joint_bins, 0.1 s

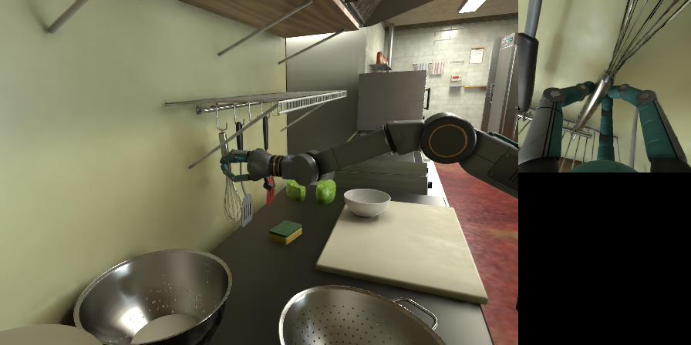R joints 8 55 58 7 -27 -84, 947 -130 276, 99 -15 0, 15 99 0, 14, tips 0 -25 147, 11 7 144, -4 7 146. Torso joints 569. Camera 604 696 485, 27 -93 -27, -96 -27 -4

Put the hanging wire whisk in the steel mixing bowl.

128 123 135 127 130 128 0 128 128 128 128 127 128 128 128 128 128
